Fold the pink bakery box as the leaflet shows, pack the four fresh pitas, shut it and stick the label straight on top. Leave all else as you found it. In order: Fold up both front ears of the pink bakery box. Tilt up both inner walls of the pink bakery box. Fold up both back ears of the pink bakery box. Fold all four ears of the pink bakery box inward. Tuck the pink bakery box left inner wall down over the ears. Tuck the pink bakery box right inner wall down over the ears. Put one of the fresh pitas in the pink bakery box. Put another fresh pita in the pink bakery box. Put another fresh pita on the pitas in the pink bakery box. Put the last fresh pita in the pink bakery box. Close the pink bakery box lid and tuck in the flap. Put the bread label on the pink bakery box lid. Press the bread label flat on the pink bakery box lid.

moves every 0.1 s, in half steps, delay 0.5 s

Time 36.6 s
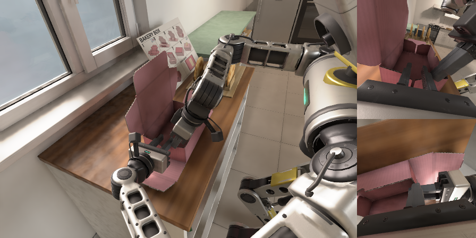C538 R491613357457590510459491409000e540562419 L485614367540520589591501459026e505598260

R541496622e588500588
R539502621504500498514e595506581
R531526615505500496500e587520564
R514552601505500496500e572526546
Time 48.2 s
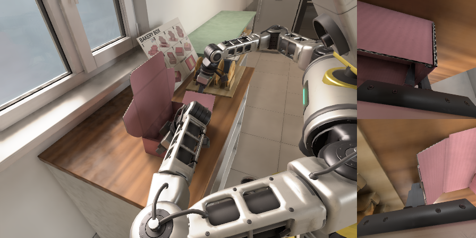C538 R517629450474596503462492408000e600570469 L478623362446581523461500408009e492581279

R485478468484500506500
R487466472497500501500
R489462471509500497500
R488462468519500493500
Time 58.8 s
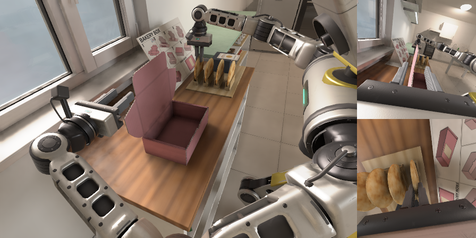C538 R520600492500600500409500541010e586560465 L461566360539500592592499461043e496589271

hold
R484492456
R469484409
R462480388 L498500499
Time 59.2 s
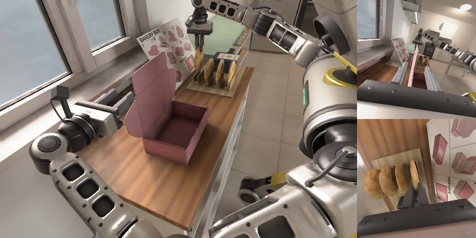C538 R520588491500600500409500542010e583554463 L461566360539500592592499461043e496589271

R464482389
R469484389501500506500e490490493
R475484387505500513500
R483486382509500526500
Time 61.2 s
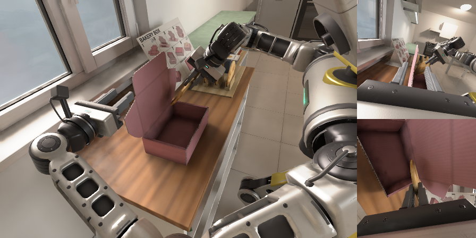C538 R503588402442578524428438530010e564562453 L461566360539500592592499461043e496588271

R498506496501498503500
hold
R500500500
R496516502
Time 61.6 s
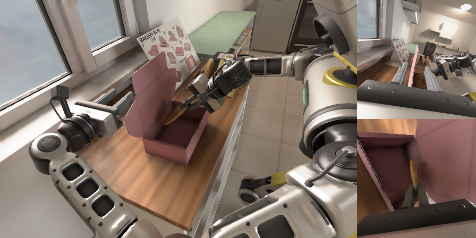C538 R499601386431566529439425526010e553588438 L461566360539500592592499461043e496588271

R487540505
R484550509e519542496
R488542507500500500514e521552490
R493528503e515540488
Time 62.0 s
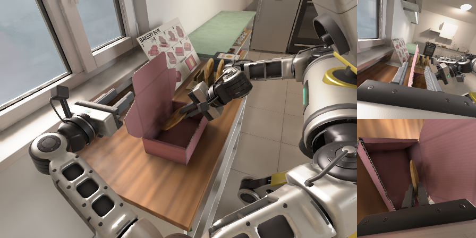C538 R498603384429564529441423525010e552592435 L461566360539500592592499461043e496588271

R497512501499500497527e508524488
R503508499494500484500
R509514497486500467512
R511522495481500456500
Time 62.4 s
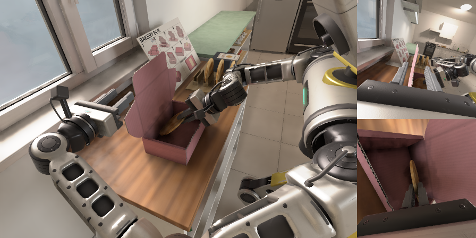C538 R496611385429565529440424525010e555597435 L461566360539500592592498461043e496589271

R508522496478500451504
R508522496477500448500e485494480
R511522495479500449500e482482488
R511522495479500452500e482476495
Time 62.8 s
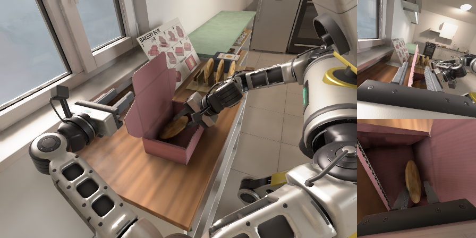C538 R495614386435571527434430528049e557603433 L461566360539500592592499461043e496588271

R512522496480500455500e484476499
R510482500485500468500e481450511
R507420504495500487500e476412525
R511392529499500497500e490396547
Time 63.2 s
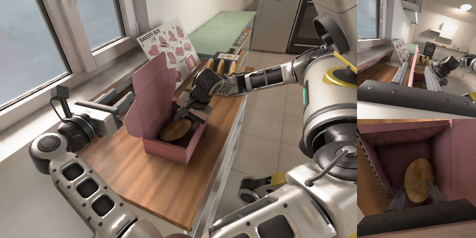C538 R497619385466593514414463536054e554603428 L461566360539500592592499461043e496588271

R520406564499500497503e515408563
R527434596499502497503e545422583
R535456613499500497491e567430591
R538468619499500497500e582428589
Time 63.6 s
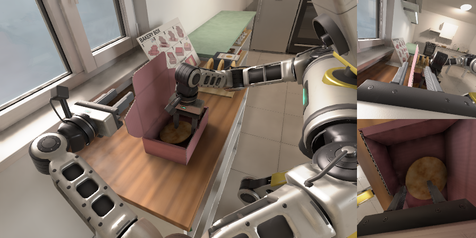C538 R500618384493600503408493539054e550596428 L461566360539500592592498461043e496589271

R538472622498500496496e593424577
R538474622e593430563
R536474621499502497500e593440548
R538472619499502497500e580462535
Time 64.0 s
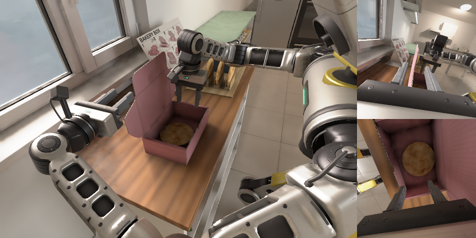C538 R504600399495600503408494539056e553576441 L461566360539500592592498461043e496589271

R536472621e567486526
R538474622499502497500e556496521
R538478622499502497503e549500516
R542490620499500497500e546504514
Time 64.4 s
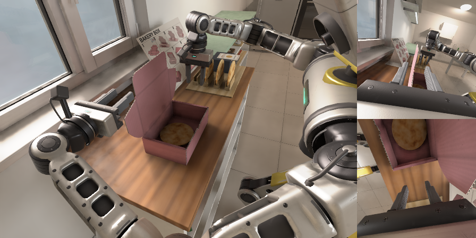C538 R512594426496600501408496539043e572561458 L461566360539500592592499461043e496588271

R546508618499500497495e543506512
R548520619
R549524617501502498500
R538520586
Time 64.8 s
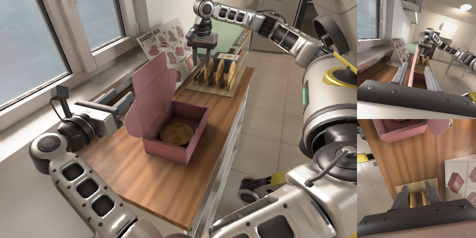C538 R520588452498600500409498541043e587556465 L461566360539500592592499461043e496589271

R518510538
hold
R498500499
hold
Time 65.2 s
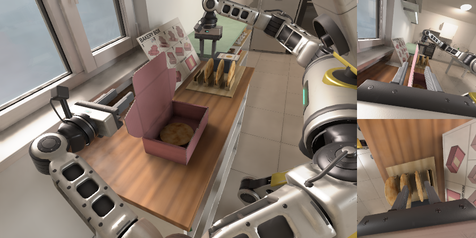C538 R530590478499600499409500541042e597557468 L461566360539500592592498461043e496589271

hold
R497524498
R497548498501502503500
R498556499
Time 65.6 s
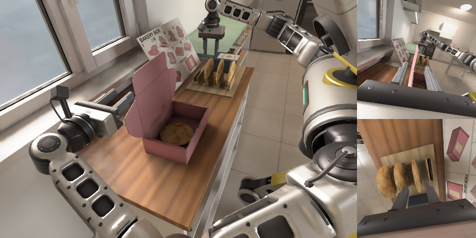C538 R533592486500600500409500541042e600559468 L461566360539500592592499461043e496589271

R500544500
R500526500
R500508500
hold
R500500500500500500484
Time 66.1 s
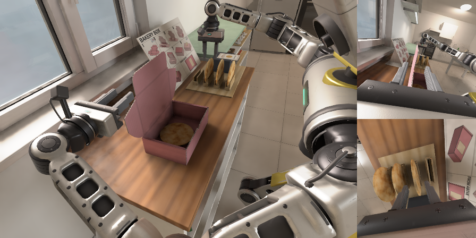C538 R533597486499600500409499542042e601561469 L461566360539500592592499461043e496589271

hold
R500502500
hold
R500500500500500500481
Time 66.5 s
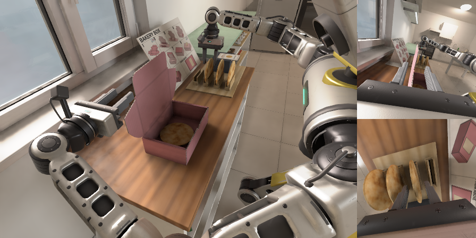C538 R533603486499600500409499542042e602563469 L461566360539500592592499461043e496589271

hold
hold
hold
R500496500500500500497
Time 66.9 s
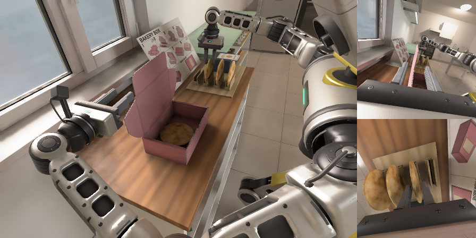C538 R533603486499600500409499542026e602563469 L461566360539500592592499461043e496589271

R500476500500500500497
R500452500
R500432500
R501428498e486468495
R501452498
R500482500
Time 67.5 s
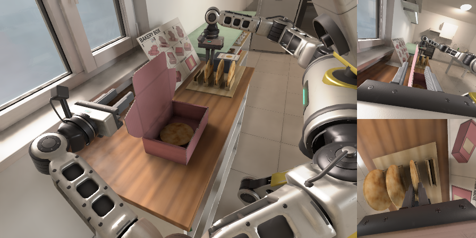C538 R533603486499600500409499542010e602563469 L461566360539500592592499461043e496589271

hold
hold
R475492459
R450486420
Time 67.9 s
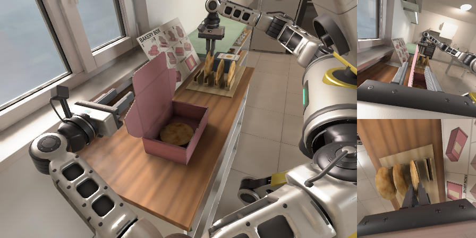C538 R533591486499600500409499542010e600559468 L461566360539500592592499461043e496588271

R438482403e448484487
R440482404e449472482
R445482403503500507500e462472484
R453484398506498516500e476480489
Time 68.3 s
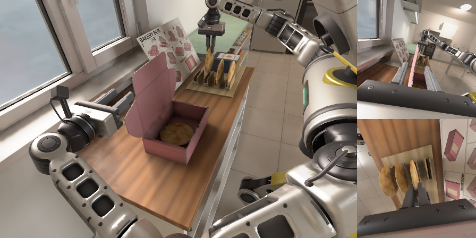C538 R533588486499600500409499542010e599557468 L461566360539500592592499461043e496588271

R463488393509498526500
R471494389512498532500
R475498387515498534500
R475502387515498534500
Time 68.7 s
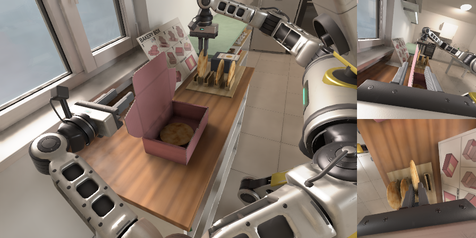C538 R521585467499600501409499542010e590554465 L461566360539500592592498461043e496589271

R475508387514498533500
R477510391514498533500
R480508412510500528500
R484508434507500522500
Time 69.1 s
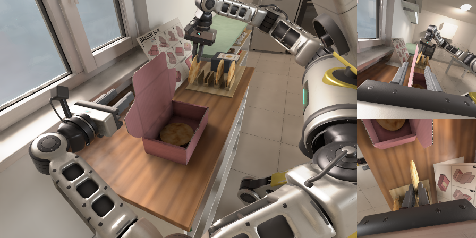C538 R513583444482598508411481540010e587551464 L461566360539500592592499461043e496589271

R486510445508498517500e453524480
R485510444509498516500e429584473
R482522437510500521500e412634452 Le501500498
R479536428510500524500e414646430
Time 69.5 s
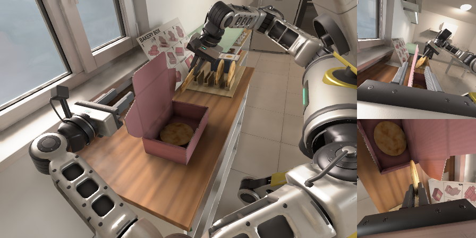C538 R508584420458589518418454535010e580550461 L461566360539500592592499461043e496589271

R476546421511500527500e431624420
R471562418510500524500e449602418
R473562429509500518500e468580430
R485534461
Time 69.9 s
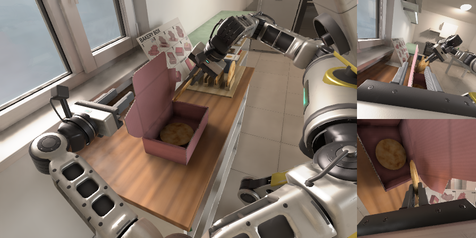C538 R505586406445581523426441531010e568557455 L461566360539500592592499461043e496588271

R495510489
hold
hold
hold
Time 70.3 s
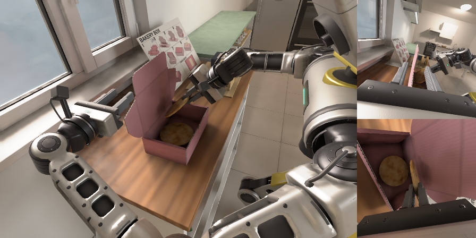C538 R500596390432568528438427527010e553584439 L461566360539500592592499461043e496588271

R492524504
R486550507
R486552507
R491536503500500500515e514532500
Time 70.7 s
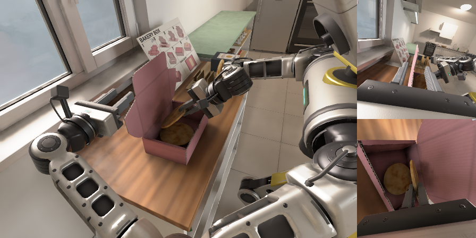C538 R498601384430565530440424525010e551590434 L461566360539500592592499461043e496588271

R496520502498500499514e511530495
R500510500496500495518e506522492
R507512497490500479500
R511520495485500461525
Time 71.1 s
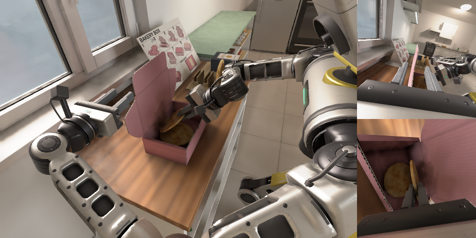C538 R496607385430565530440424525010e553592435 L461566360539500592592499461043e496588271

R511522495479500452500
R508522496479500449504
R509522497477500448500e486498481
R511524495479500449500e486490485
